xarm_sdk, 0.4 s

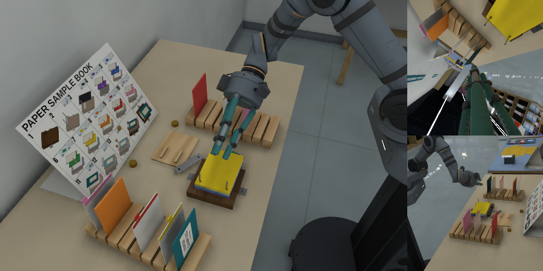R 550 152 206, 30 79 -53, -28 -46 -85, 23. Base. Camera 514 709 832, 9 -69 -72, -99 -13 0
arm.set_servo_cartesian([550.0, 152.2, 206.1, -122.0, 4.6, -23.7])
arm.set_gripper_position(152)
base.move(0.0, 0.0, 0.0)

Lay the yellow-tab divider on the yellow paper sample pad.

arm.set_servo_cartesian([588.8, 214.4, 226.5, -134.5, -8.0, -7.4])
base.move(-0.1, 0.0, 0.0)
